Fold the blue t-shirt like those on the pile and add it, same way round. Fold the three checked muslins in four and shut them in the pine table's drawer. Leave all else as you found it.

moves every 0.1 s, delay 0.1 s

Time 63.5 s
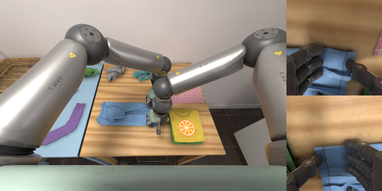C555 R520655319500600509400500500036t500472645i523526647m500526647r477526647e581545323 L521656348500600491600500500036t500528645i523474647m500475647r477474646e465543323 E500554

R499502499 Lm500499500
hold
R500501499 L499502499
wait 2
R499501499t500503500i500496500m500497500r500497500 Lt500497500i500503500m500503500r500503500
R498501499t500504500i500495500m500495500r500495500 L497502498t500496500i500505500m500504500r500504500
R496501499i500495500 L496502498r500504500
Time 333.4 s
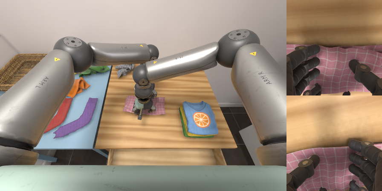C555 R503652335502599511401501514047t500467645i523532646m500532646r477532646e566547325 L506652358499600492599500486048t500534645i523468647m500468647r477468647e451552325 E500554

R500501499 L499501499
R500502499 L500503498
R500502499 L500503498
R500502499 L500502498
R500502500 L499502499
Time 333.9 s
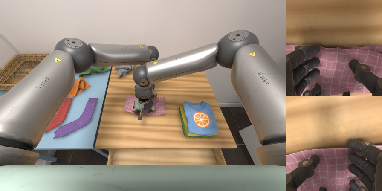C555 R503653335502599510401501514047t500467645i523532646m500532646r477532646e566548325 L506653358499600492599500486048t500534645i523468647m500468647r477468647e451553325 E500554

R500503500 L499503499
R500503499 L500503499
R500502499 L500502498
R500503499 L500502498
Ri500501501 L500503499
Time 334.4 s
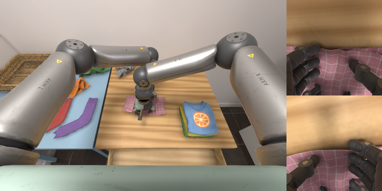C555 R503655335502599510401500514047t500467645i523531646m500532646r477532646e566549325 L506655358499600492599500486048t500534645i523468646m500468647r477468647e451554325 E500554

Ri500502501
Li500499501
Ri500503502
L500503498
R501503500
Ri500504502
R501503500501500499500
hold
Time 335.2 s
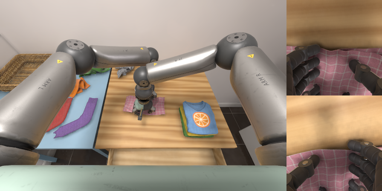C555 R503655336501599510401500514047t500467645i523530646m500532646r477532646e566549326 L506655359498600493599501486048t500534645i523469646m500468647r477468647e452554326 E500554

Ri500505502
hold
Rt500504500i500499501m500497500r500497500 Lt500497500i500502501m500503500r500504500
Rt500507500i500494501m500494500r500494500 Lt500494500i500506500m500507500r500507500
R501502500t500510500i500491501m500490500r500490500 Lt500490500i500510500m500510500r500510500
Rt500512500i500489501m500489500r500489500 L500502499t500488500i500512500m500512500r500511500
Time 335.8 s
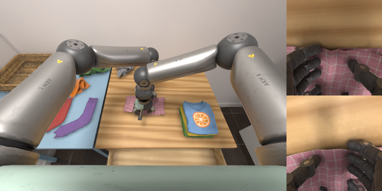C555 R502655336501599510401499514040t500470645i523529646m500528647r477528646e566549326 L506655359498600493599501486042t500531645i523470646m500471647r477473647e452554326 E500554

R503503500t500512500i500488500m500488500r500488500 Lt500488500i500511500m500512500r500512500
Rt500512500i500487500m500488500r500488500 Lt500488500i500511501m500512500r500512500
Rt500506500i500487500m500495500r500495500 L501503498t500490500i500510501m500505500r500506500
R503503499t500506500i500494500m500495500r500495500 Lt500495500i500504501m500505500r500505500
Ri500494500m500497500 L500503498t500495500i500504500m500504500
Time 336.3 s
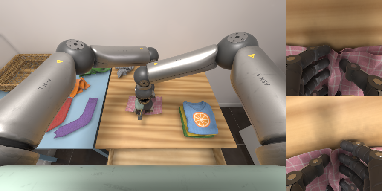C555 R503655336501599511401499514012t500484645i523517647m500514647r477514647e567549326 L506655359498600493599501486014t500516645i523486647m500485647r477487647e452554326 E500554

Rt500502499i500498499m500499500r500499500 Lt500497499i500501500r500504499
Rt500505498i500495499m500497499r500498499 Lt500494497i500503499m500504498r500505498
Rt500508496i500493498m500496498r500496498 L501502499t500491497i500504499m500505498r500506498
R502502499t500508497
Rm500496499r500497499 L501502498m500504499
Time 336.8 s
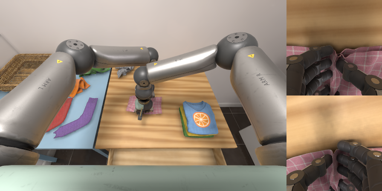C555 R503655336501599511401500514004t500489644i523514646m500511646r477511646e566549326 L506655358498600493599500486005t500511643i523489645m500488646r477492646e452554326 E500554

R501502499 L500502498t500496498
hold
R501503499 Lt500498499m500504499
Rm500497499 L500503499m500503499
Rt500503499 Li500500501r500501500
Ri500500501
Lt500498500
R501503499
Rt500502499
Lt500499500m500502500
Rr500500501
Ri500501501 L500502499i500499501r500501500
Lt500501500
hold
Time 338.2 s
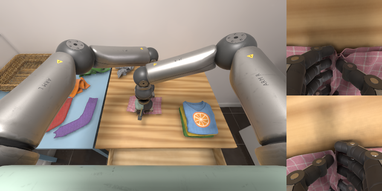C555 R503655336501599511401500514003t500491643i523510645m500511646r477509646e566549326 L506655359499600493599500486006t500512644i523491646m500488646r477492646e452554326 E500554

hold
Rt500502500m500498500 Li500498501m500501500
hold
hold
Rt500501500 Lt500491496m500506498
hold
Rt500500501i500502501 Lt500491496
Rt500499500r500501500
Rm500499500 Lt500492497
Rt500499500
Rt500499501
Rt500501500m500498500r500499500 Lr500501500
Ri500501501 L500503499t500492497m500506498
Lt500492496
Ri500502501
Rt500501500 Lt500491496m500506498
Rt500508497m500494498 Lt500492496
Rt500510495
Lr500501499
Rt500509495
hold
Rm500494498 Lm500506498
hold
hold
Ri500501501m500494498
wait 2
R501498499 L499498498498500499500
R502493499501501499500 L499493498497500499500e504493501
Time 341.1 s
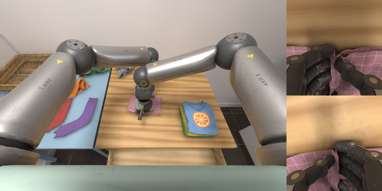C555 R503655336501599511401500514001t500493642i523510645m500512646r477509646e566549326 L506655359498600493599500486003t500508643i523490646m500488647r477491647e452554326 E500554

R501489499m500494498 L500489499496500500500m500506498e509489499
R500488498t500507497 L500487499497500500500t500492497e508489500
R500488498501500500500m500494498 L500487497498501500500m500506498
R500486499502500500500t500507497 L499486499499500500500
R500488499t500508497m500494498 L499488499499500500500t500492496m500506498
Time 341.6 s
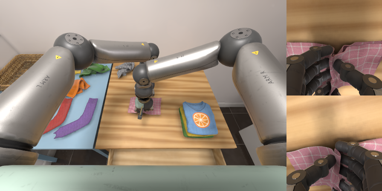C555 R503650336502599513401500515000t500494642i523511646m500512647r477509646e566546325 L506650358499599487599499485002t500506642i523489647m500487647r477491647e453549325 E500554

R499488499501500499500 L500488499499500500500t500492496m500506498e504492499
R499488499t500508496m500494498 L500488499499500500500e506488498
R500488499501500500500t500508496m500494498 L499488499499500501500t500492496m500506498e506489499
R500487499501500500500m500494498e500489499 L499487499499500500500e505493498
R500489499501500500500e498486499 L500489498499500500500m500506498e505495498
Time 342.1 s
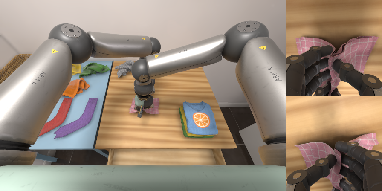C555 R503644336503599514401501515000t500495642i523511646m500513647r477510646e567542325 L506644358498599485599499485002t500505642i523489647m500486647r477491647e454544325 E500554

R499493499m500494498 L499492499499500500500t500492496m500506498
hold
Rm500494498 Lm500506498
L500500499m500506498
R500499499 L500499499
R500490499m500494498 L500490499m500506498
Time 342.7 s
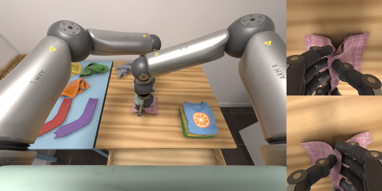C555 R503641336503599515401500515000t500496642i523511646m500514647r477510646e566538324 L506641358498599484599499485002t500504642i523489647m500485648r477491647e454542325 E500554

R499478499501500500500e500481497 L500478499e503482497
R499472499e498470494 L500472498e503477497
R499471499501500500500e500472494 L500471497500500501500m500506498e504477495
R499472499e500474493 L499472498499499501500e506478495
R500472500501499500500e499472491 L500473500e505481495
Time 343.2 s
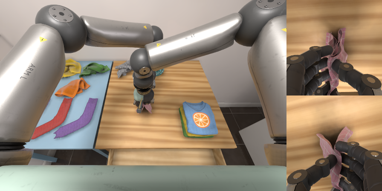C555 R503632336503599516401500515000t500496642i523511646m500514647r477510647e566527322 L506632358498599484599500485002t500504642i523489647m500485648r477491647e454532323 E500554

R500479501501495499500e500479493 L498479501499495499500
R501487501500491498500e500487495 L494487501500490499500m500506498
R501491502500489498500m500494498 L491491502500488498500
R501492503500488498500 L490492502500488498500
R502493502500488498500 L491493502500487498500e487493499
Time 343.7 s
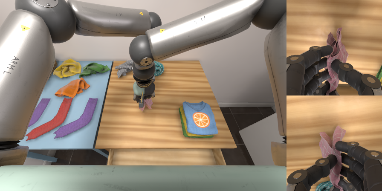C555 R503620337502598518400502503000t500496642i523511646m500514647r477510647e567517319 L504620359501599483600498498002t500504641i523489647m500484648r477491647e450526322 E500554

R502494502500488499500 L492495501500487499500m500506498
R502496502500488499500 L492496500500487499500
R502498503500488498500 L492498500500487498500
R501499504501488498500 L492499501501488498500
R501499504501488498500 L492499501501488498500
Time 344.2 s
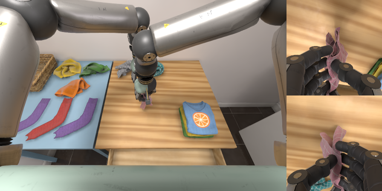C555 R504618339501598518402505480000t500496642i523511646m500514647r477510647e568515318 L500618360509598484597495522002t500503641i523489647m500484648r477491647e440525322 E500554

R502499503501488498500m500494498 L492498500500487498500
R502498503501488499500 L493498500500487498500
R502498504501488499500 L493499500501488499500m500506498
R502499504501488498500 L493499499501488499500
R501500504501488498500 L493499499501487498500
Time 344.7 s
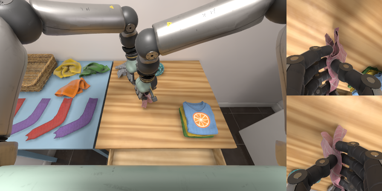C555 R505618341500598519409508460000t500496642i523511646m500514647r477510647e570514317 L496618361515598488590492543001t500503641i523489647m500484648r477491647e430527322 E500554

R501499504501488499500 L492499499501487498500
R501499504501488499500 L493499499501488499500
R502499504501488499500 L493499499501488499500
R502499505501488499500 L494499499501487499500
R501499505501488499500 L494500498502487499500
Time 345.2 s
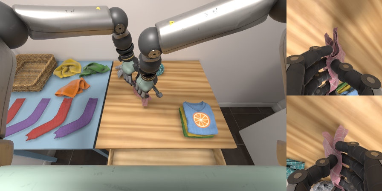C555 R506618344498598521422512438000t500497642i523511646m500514647r477510647e572513317 L492618361520598494575488565001t500503641i523489647m500484648r477491647e420529320 E500554

R500500505502488498500 L494500498502488499500
R500500505502488499500 L494499498501487499500
R500499505501488499500m500494498 L494499497501487499500
R502499506501488499500 L494500498501488499500
R501500506502488499500 L495500498502488499500
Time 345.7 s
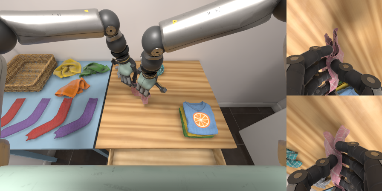C555 R506618348495597522439515422000t500497641i523511646m500515647r477510647e573513316 L489618361523597502557485581001t500503641i523489647m500484648r477491647e412532318 E500554

R500500506502488499500 L496500497502487499500
R500500506502488499500 L496500497502487499500
R500500506502488500500 L495500497502488499500
R500500506502488500500 L496500497501488500500
R500500506502489499500 L496500498501487500500
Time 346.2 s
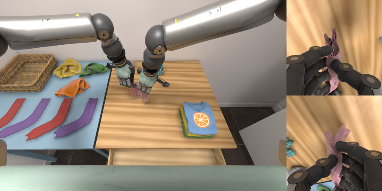C555 R506618351492597524457518412000t500497641i523511646m500515647r477510647e575513316 L486618360523597510538481591001t500503641i523489647m500484648r477490647e406534316 E500554

R500500506502489499500 L496500498502487500500
R499500507502488500500 L496500497502487500500
R498500507502488500500 L497500496502488500500
R499500506501488500500 L497500497502488500500
R499500506501488500500 L497499497502487499500e499498499
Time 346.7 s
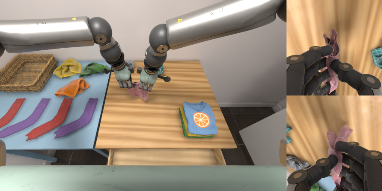C555 R505619356487596525480522405000t500497641i523511646m500515647r477510647e576514316 L484619359520596519512478597001t500503641i523489647m500484648r477490647e404535316 E500554

R499500507502488500500 L497500497502488499500
R499500504502492500500 L498499498501492500500
hold
L500499499
R501499499500500500500m500494498
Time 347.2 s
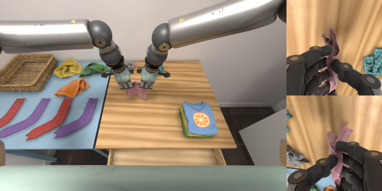C555 R504619359483595524496524403000t500497641i523511646m500515647r477510647e577514316 L482619359517596524496476597001t500503641i523489647m500484648r477490647e404534315 E500554

hold
hold
hold
hold
hold
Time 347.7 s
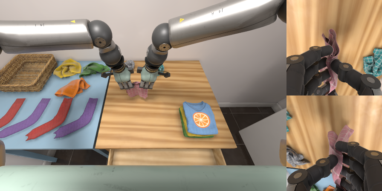C555 R504619359483595524496524403000t500497641i523511646m500515647r477510647e577514316 L482619359517596524496476597001t500503641i523489647m500484648r477490647e404534315 E500554

hold
hold
B497501500
B488503500
B475506500
L499497495501499500500 B462509501
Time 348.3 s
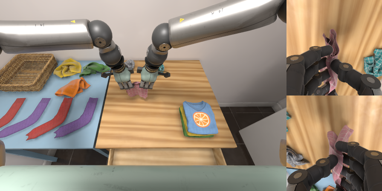C555 R504619359483596524496524403000t500497641i523511646m500515647r477510647e577514314 L482619359517596524496477597001t500503641i523489647m500484648r477490647e403534313 E500554

B452511501
B445513501
B442514501
B441514501
B443513501
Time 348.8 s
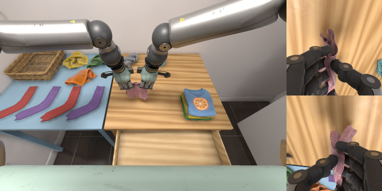C555 R504618359483595525496524403000t500497641i523511646m500515647r477510647e577514317 L482619359517595525495476597001t500503641i523489647m500484648r477490647e404534316 E500554

B449512501
B457510501
B466508501
B479505501
B491502500
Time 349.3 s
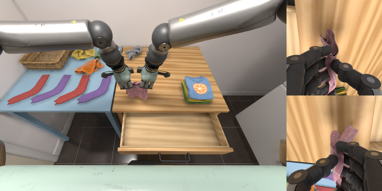C554 R504619360483595525496524403000t500497641i523511646m500515647r477510647e577514318 L482619360517595525495476597001t500503641i523489647m500484648r477490647e404535317 E500554

hold
hold
hold
hold
hold
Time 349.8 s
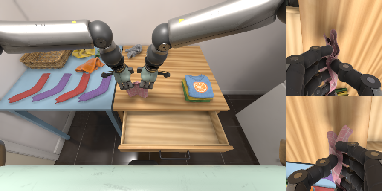C555 R504619359483596524496524403000t500497641i523511646m500515647r477510647e577514315 L482619359517596524495476597001t500503641i523489647m500484648r477490647e404534314 E500554

hold
hold
hold
hold
hold
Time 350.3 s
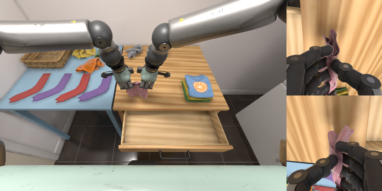C555 R504619359483596524496524403000t500497641i523511646m500515647r477510647e577514316 L482619359517596524495476597001t500503641i523489647m500484648r477490647e404534315 E500554

hold
R500499509502500500500 L500499509502500500500
R500500520503501500500 L500500520503500500500
R501501523503501500500 L501501524503500500500
R501501523503501500500 L501501524503500500500
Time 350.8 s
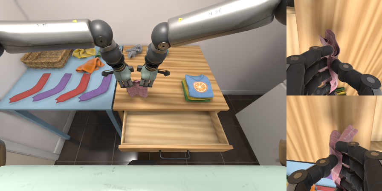C555 R504619363483595526496526403000t500497641i523511646m500515647r477510647e576515317 L482619362517595526495474597001t500503641i523489647m500484648r477490647e405535316 E500554

R500500523503501500500 L501501523503499500500
R500499522504500500500 L500500522504499500500
R500499522504500500500 L501500522504500500500
R500500522503501500500 L501500523504500500500
R500501523503501500500e488506504 L501501523503500500500
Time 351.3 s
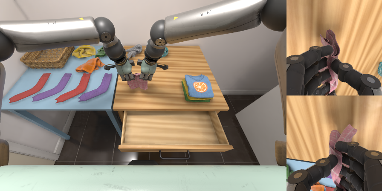C555 R504619377484593532495532405000t500497641i523511646m500515647r477510647e573518319 L482620377516593532495468595001t500503641i523489647m500484648r477490647e409536318 E500554

R500501523503501500500 L501500523503499500500
R500500522503500500500 L500500523503499500500
R501500522503500501500 L500500523503500500500
R501500523503501501500 L501500522503500500500
R500500523503501500500 L501501522503499500500e514502505
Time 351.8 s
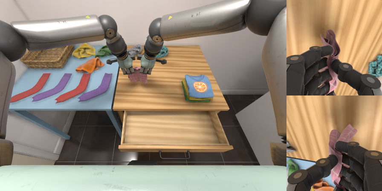C555 R504620390484592537494536407000t500497641i523511646m500515647r477510647e568521320 L483621391516592537494464593001t500503641i523489647m500484648r477490647e414538320 E500554

R500501523503500500500 L500501523503499500500e515502505
R501502522503500500500 L500501522503500500500e515503505
R500506521503500500500 L501506521503500500500e515507505
R500509520503501500500e489523506 L501509520e515511505
R500511516 L500510517502499500500
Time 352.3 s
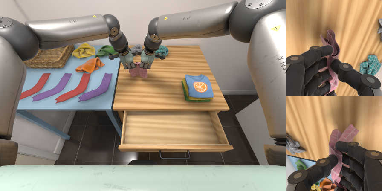C555 R504622404484590541493541409000t500497641i523511646m500515647r477510647e562527322 L483622404516590541493459591001t500503641i523489647m500484648r477490647e421539322 E500554

R501511511502500500500 L500510512502499500500
R501509497 L501510496
R500509482500500500500 L500509482
R500508476 L500508476500500499500
R500509476499500500500 L500509476499501499500
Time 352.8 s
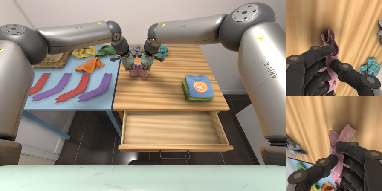C555 R504628405484589543493542410000t500497641i523511646m500515647r477510647e562533323 L483628406515589543493457590001t500503641i523489647m500484648r477490647e422543322 E500554

R500510477498500500500 L500510477498501500500
R501510478 L500511477
R501510477499500500500 L501510477499500500500
R501509476498499500500 L500508476499500500500
R500508476 L500508476498500500500
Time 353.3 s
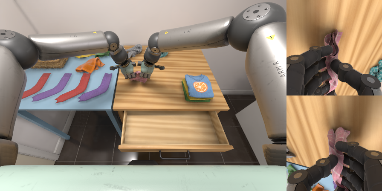C555 R504634393485590541493541409000t500497641i523511646m500515647r477510647e567533323 L483634393516590541493459591001t500503641i523489647m500484648r477490647e415546321 E500554

R500508476499500500500 L500509476
R500508476499500500500 L501509476e495501498
R500508476498500500500 L500508477499500500500e496500499
R501508477 L500507477498500500500e495504498
R501509477499500500500 L500509476498501500500
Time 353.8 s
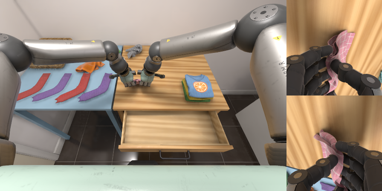C555 R503639381484591539493538408000t500497641i523511646m500515647r477510647e571533323 L483640381516591539493461592001t500503641i523489647m500484648r477490647e410547319 E500554

R500509476499499500500e502502500 L500509477m500506498
R500509476498499500500e501501500 L500508477498500500500
R500508477498500500500 L501509477
R501509477498500500500 L501510476498500501500
R501509477 L500509477
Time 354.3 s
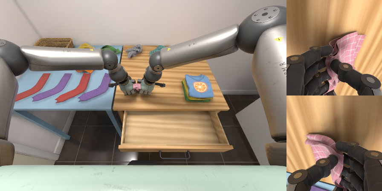C555 R503644368484592536494535407000t500497641i523511646m500515647r477510647e573534323 L483645369516592536494464593001t500502641i523489647m500484648r477491647e407550318 E500554

R500508478499500500500 L500508478499501500500
R500505486499500500500 L500504486
L500501495499500500500
hold
hold
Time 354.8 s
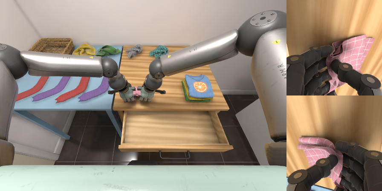C555 R504648360484593534494534406000t500497641i523511646m500515647r477510647e574536324 L483649360516593534494466594001t500502641i523489647m500484648r477491647e406552318 E500554

hold
hold
R501500492 L501500492
R502502485 L502502485
R502503483 L502503482
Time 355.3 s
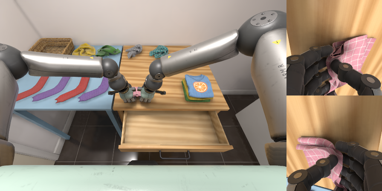C555 R504649358484593534494534406000t500497641i523511646m500515647r477510647e574536323 L483649358516593534494467594001t500502641i523489647m500484648r477491647e405552317 E500554

R502503483 L502503483
R503503483 L502503484
R503504483e501501500 L503503483
R502504483e501501500 L503504483
R502503483e502502500 L503504483500500499500
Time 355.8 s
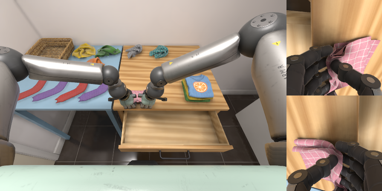C555 R505651349484593534494534406000t500497641i523511646m500515647r477510647e575537323 L484651349516593534495466594001t500502641i523489647m500484648r477491647e405554317 E500554

R503504483e501501500 L502503483
R502504484 L502503484
R502504484 L502504483
R502504483 L502504483e504502501
R502504483500500501500 L502504484
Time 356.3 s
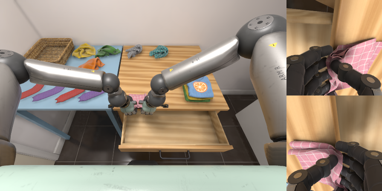C555 R506653341484593534494534406000t500497641i523511646m500515647r477510647e575538324 L485654340517593534494467594001t500502641i523489647m500484648r477491647e405556317 E500554

R502505484 L503505484
R502507485499500500500 L502507485
R502509486 L501509486499500500500
R501510487498499500500e504515501 L501510487
R501510487e508519500 L502510487499500500500
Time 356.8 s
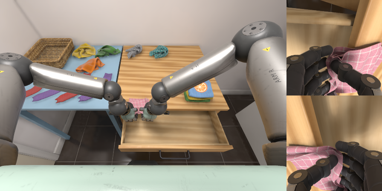C555 R507657333484593533494533406000t500497641i523511646m500515647r477510647e574542324 L486658333517593533494467594001t500502641i523489647m500484648r477491647e406559318 E500554

R502510487499500500500e505518501 L502510486498500500500
R502510486499500500500 L502510487
R501511487498500500500 L501511488499501500500
R501512489498499500500 L501512489498501500500
R501513491498499500500 L501513490498500500500
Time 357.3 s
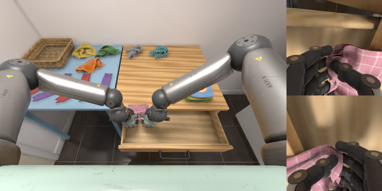C555 R507664326483594530495529405000t500497641i523511646m500515647r477510647e576550324 L487665326517594530495470595001t500502641i523489647m500484648r477491647e408564318 E500554

R501513491498500500500 L501513491498500500500
R501513490498500500500e505518498 L501513491498501500500
R501513490498499500500e510523496 L501513490497501500500
R501513490497499500500 L501512490497500500500
R501512490497500500500 L500512489497500500500
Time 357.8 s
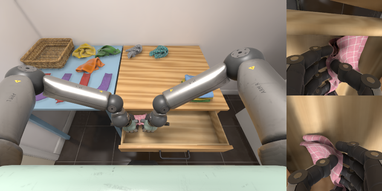C555 R508672321483595526496525403000t500497641i523511646m500515647r477510647e578559323 L487672321517595526496475597001t500502641i523489647m500484648r477491647e409570317 E500554

R500511489497500500500 L500512489496501500500
R500510488496499500500 L500510489496501500500
R500508486496499500500 L500507486496501500500m500506498e503503500
R501505486496499500500m500494498 L500505485497501500500
R501502490 L501502490498500500500
